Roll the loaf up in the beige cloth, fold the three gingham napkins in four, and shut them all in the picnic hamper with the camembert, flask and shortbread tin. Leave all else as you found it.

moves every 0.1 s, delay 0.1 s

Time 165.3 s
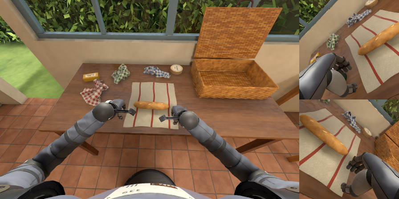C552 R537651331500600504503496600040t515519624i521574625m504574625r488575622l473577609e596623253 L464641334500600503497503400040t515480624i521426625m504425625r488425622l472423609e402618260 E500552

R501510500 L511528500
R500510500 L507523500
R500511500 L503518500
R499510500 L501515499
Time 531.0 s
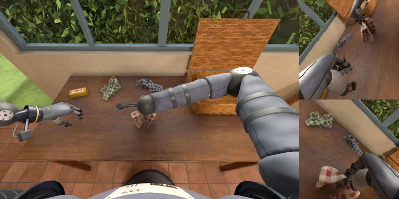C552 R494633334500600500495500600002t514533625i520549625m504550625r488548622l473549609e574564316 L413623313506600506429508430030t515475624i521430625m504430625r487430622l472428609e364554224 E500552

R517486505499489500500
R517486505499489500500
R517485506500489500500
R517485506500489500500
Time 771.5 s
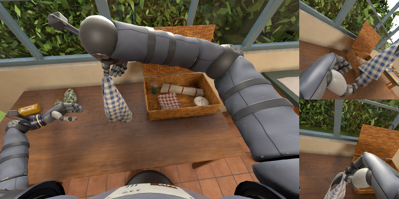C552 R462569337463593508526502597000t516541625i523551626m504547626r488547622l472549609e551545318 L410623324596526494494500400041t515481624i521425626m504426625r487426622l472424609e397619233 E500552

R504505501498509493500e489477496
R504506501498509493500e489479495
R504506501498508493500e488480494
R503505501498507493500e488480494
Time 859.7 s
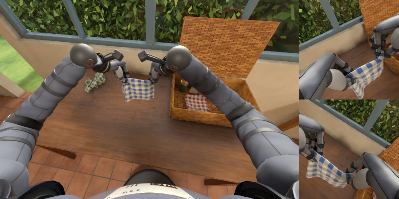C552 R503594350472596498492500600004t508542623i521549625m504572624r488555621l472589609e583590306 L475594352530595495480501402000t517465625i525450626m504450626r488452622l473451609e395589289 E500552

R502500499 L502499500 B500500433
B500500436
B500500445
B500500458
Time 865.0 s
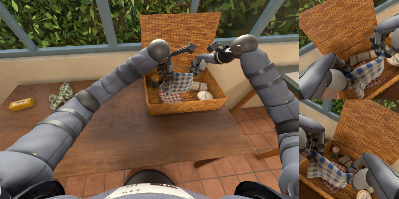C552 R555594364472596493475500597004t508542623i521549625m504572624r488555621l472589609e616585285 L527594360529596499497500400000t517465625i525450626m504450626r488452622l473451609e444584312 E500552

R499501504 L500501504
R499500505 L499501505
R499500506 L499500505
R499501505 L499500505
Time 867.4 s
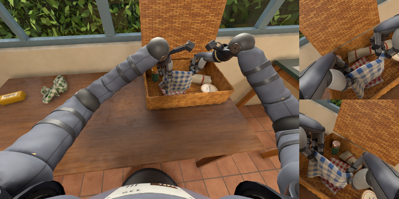C552 R555594367472596493475500597004t508542623i521549625m504572624r488555621l472589609e614584287 L527594364529596499497500400000t517465625i525450626m504450626r488452622l473451609e444583312 E500552

hold
hold
hold
R500504498498499500500 L500504497498500500500
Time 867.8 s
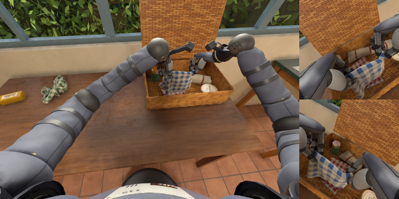C552 R555594367472596493475500597004t508542623i521549625m504572624r488555621l472589609e614584287 L527594364529596499497500400000t517465625i525450626m504450626r488452622l473451609e444584312 E500552

R500508496496499499500 L500508495496499500500
R500510496495500499500 L501510495496499500500
R500510496495500499500 L501510496496500500500
R500511495495500499500 L501510495494500500500
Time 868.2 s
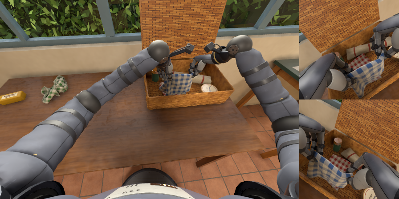C552 R555598365473595487475506597004t508542623i521549625m504572624r488555621l472589609e614585287 L527598362529595494498495400000t517465625i525450626m504450626r488452622l473451609e444585312 E500552

R500510494494500498500 L500510494493500500500
R501510494493500498500 L500511493493500500500
R501510494493500498500 L500511493493500500500
R500511494493500498500 L501511494493500500500
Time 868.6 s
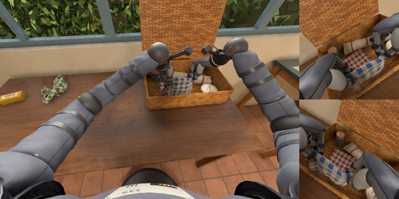C552 R556602363475594478475515596004t508542623i521549625m504572624r488555621l472589609e613585287 L527602359529594485498485401000t517465625i525450626m504450626r488452622l473451609e445587311 E500552

R500511494494500499500 L501510495494500501500
R501511496496500499500 L501510496496500501500
R501511498 L500511498498500500500
R500511500 L499511500
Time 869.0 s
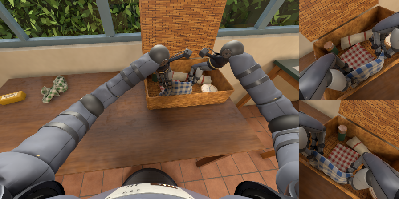C552 R556607360477593471476523594004t508542623i521549625m504572624r488555621l472589609e613586288 L528607357529593478498477403000t517465625i525450626m504450626r488452622l473451609e447588310 E500552

R499511501499500500500 L499511501499500500500
R499511501 L500511501
R500510501 L500511501
R500509503 L499510503
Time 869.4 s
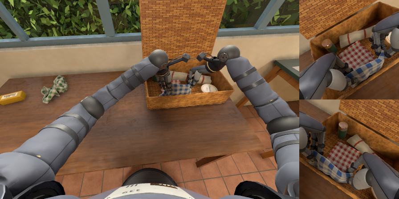C552 R556612361477593470476524594004t508542623i521549625m504572624r488555621l472589609e612587287 L528612357529593477498476403000t517465625i525450626m504450626r488452622l473451609e446591309 E500552

R499509506 L499509506
R499509507 L499508508
R499509508 L499508508
R499509508 L499509507
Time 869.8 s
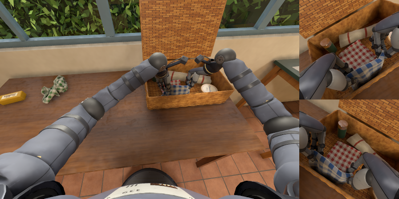C552 R555615363477593470475524594004t508542623i521549625m504572624r488555621l472589609e611589288 L527615360529593477498476403000t517465625i525450626m504450626r488452622l473451609e446592308 E500552

R499508507 L499509507
R499508508 L499508508499500500500
R499508509500500499500 L499508509
R499509509499500499500 L499508510
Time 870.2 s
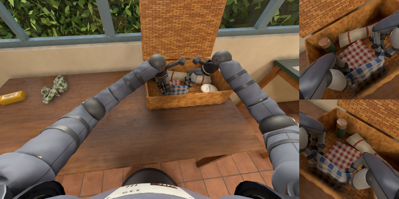C552 R555619367477593470476524594004t508542623i521549625m504572624r488555621l472589609e608590289 L527619363529593476498475403000t517465625i525450626m504450626r488452622l473451609e447592308 E500552

R499509510 L499509510
R499508510 L498508509
R498508509500500500500 L498508509500500500500
R498508509 L499508509499500500500
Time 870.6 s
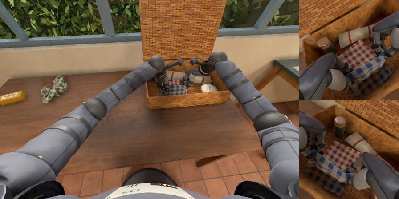C552 R555623371478593469476525594004t508542623i521549625m504572624r488555621l472589609e605590292 L526623367529593476498475403000t517465625i525450626m504450626r488452622l473451609e448592308 E500552

R499508508 L499508509
R500505505 L499505506
hold
hold
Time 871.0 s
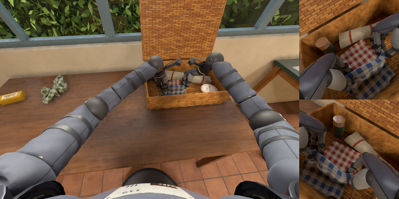C552 R554626374478592469476525594004t508542623i521549625m504572624r488555621l472589609e602591294 L526626371529592475498474403000t517465625i525450626m504450626r488452622l473451609e450591308 E500552

hold
R500500500
R500500500499500500500
R499502503 L500502502
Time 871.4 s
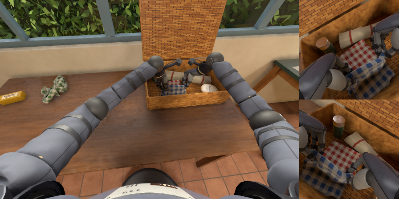C552 R554626374478592469476525594004t508542623i521549625m504572624r488555621l472589609e602591294 L526626371529592475498474403000t517465625i525450626m504450626r488452622l473451609e450591308 E500552

R499504507 L499504507
R499505510 L499505510
R498506512 L498506511
R498506512 L499507511e503493503
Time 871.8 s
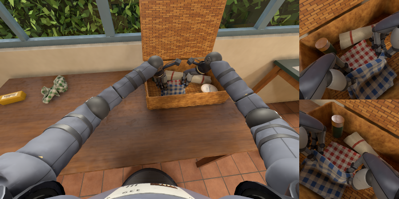C552 R554627376478592468475526593004t508542623i521549625m504572624r488555621l472589609e600590296 L526627373529592475498474403000t517465625i525450626m504450626r488452622l473451609e451591309 E500552

R499506511 L499506511e503491504
R499506511 L499506512e504491504
R499507511 L498506511e504492504
R499506512 L498506511e505492504
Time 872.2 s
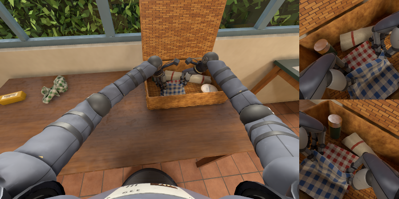C552 R553631382478592468475526593004t508542623i521549625m504572624r488555621l472589609e596589299 L525631379528592474498474403000t517465625i525450626m504450626r488452622l473451609e453588310 E500552

R499506512 L498506512e506491504
R498505511 L499506511e507491503
R498504510 L499503511e507491503
R499502510 L499502510e508491503
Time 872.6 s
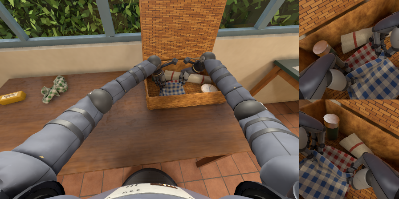C552 R553633387478592468475526593004t508542623i521549625m504572624r488555621l472589609e591588302 L525633383529592475498474403000t517465625i525450626m504450626r488452622l473451609e455584311 E500552

R499501510 L498501511e509490503
R498501511 L499501511e511489502
R499502511 L499502510e512489502
R499502511 L499502510e514489502
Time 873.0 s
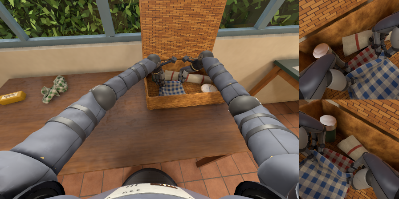C552 R552634392478592468475526593004t508542623i521549625m504572624r488555621l472589609e586585306 L524634388529592475498474403000t517465625i525450626m504450626r488452622l473451609e459579313 E500552

R499501510 L499502511e517488500
R499501508 L499501508
L499500504
hold
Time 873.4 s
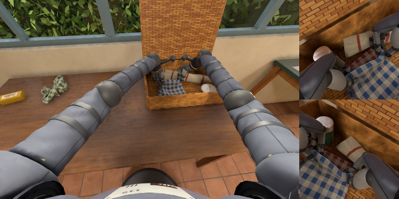C552 R552634395478592468475526593004t508542623i521549625m504572624r488555621l472589609e581582310 L524635392529592475498474403000t517465625i525450626m504450626r488452622l473451609e466574313 E500552

hold
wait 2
R500502499i500493497l500501500 L500502499t501475490
R500503498t507501500i500498499m500498501r500503501l500496501 L500503498t500482494i496508497m500502498r499497500l499495500
R500504498t507492501i500509501m500496501r500505500l500489501 L500503498t499496497i497495499m499491499r499488500l497487501
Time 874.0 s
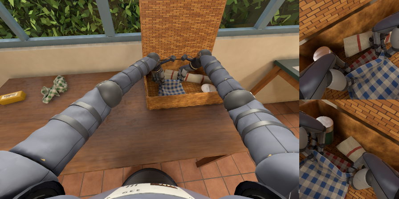C552 R552635395478592469476526593004t509542623i521549625m504572624r488555621l472589609e581582310 L524635392529592475498474403000t517465625i525450625m504450626r488452622l473451609e466574313 E500552

R500503498t506486501i499515501m500495500r500510500l501486500 L500503498t499506499i497486500m500486499r500485499l499483501e497499501
R500503498t504487501i499516500m500496500r500509500l500487499 L500504498t499509500i498484500m500487499l502489500e497498501
R500503498i500510499r500507500 L500503498t499510501i499486500m500491500r501492500l502494499e497499501
R500503498l500496499 L500502498t500504501i500495500m500497501l501496499
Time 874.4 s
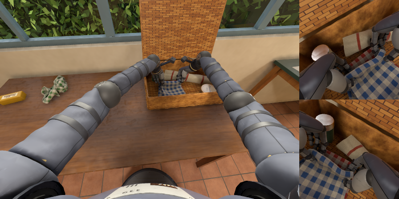C552 R552637394478592468476526593020t515530624i521563626m504567625r488564621l473573610e581583309 L524637391529593475498475403016t515469624i521438626m504437625r487438621l472436610e465575313 E500552

Lt500501500m500499500
R500500500t500500501 Li500501500r500499500
L500500500l500499500
Rt500501500
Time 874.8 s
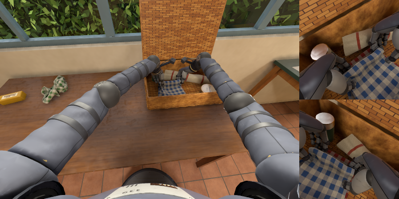C552 R552637394478592468476526593025t515527624i521567625m504566625r488567621l472569609e581584308 L524637391529592475498474403025t515473624i521433625m504433625r488433622l472432609e464575313 E500552

hold
hold
R500495500 L500495501
R500490501 L500490501
R500488502 L500488501
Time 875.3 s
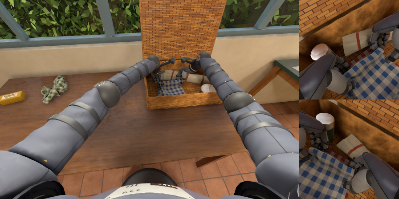C552 R552637394478592468475526593024t515528624i521567625m504566625r488567621l472569609e581584308 L524637391529592475498474403024t515473624i521433625m504433625r488433622l472431609e464575313 E500552

R500488502 L499488501e496491504
R499489502 L499489502e497490504
R500490502501500500500 L499490503e499492502
R499490503 L500491503501500500500e499493502
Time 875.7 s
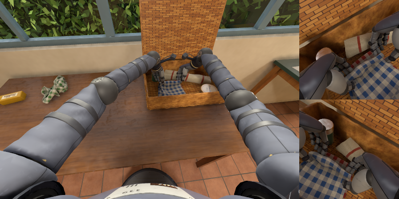C552 R552632395478592469476526593024t515528624i521567625m504566625r488567621l472569609e582581309 L523632392529593475498475403024t515473624i521433625m504433625r488433622l472431609e463571314 E500552

R500490503 L500490503e499493502
R499490503501500500500 L499490503e499493500
R499490502 L499490502501500500500
R500489500502500501500 L500489500502500500500
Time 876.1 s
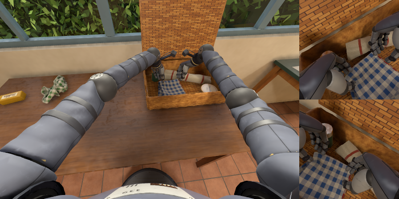C552 R552627396478593470476525594024t515528624i521567625m504566625r488567621l472569609e582580310 L523627393529593476498475403024t515473624i521433625m504433625r488433622l472431609e462568315 E500552

R501488497502500501500 L500488497502500500500
R501487495502500501500 L500486496502500500500
R500486496502500501500 L501486495503500500500
R500487496503500501500 L500486496503500500500
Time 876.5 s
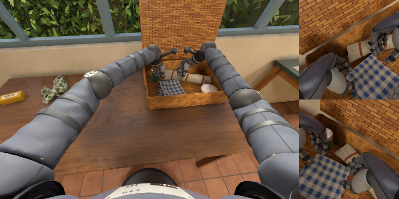C552 R552622396477593472475522594024t515528624i521567625m504566625r488567621l472569609e585580309 L524622392529593479498478402024t515473624i521433625m504433625r488433622l472431609e458567316 E500552

R501487496 L500487496502500499500
R501487495502500501500 L501487495502500499500
R500486495503500501500 L500487495502500500500
R500487495 L500486495503500500500
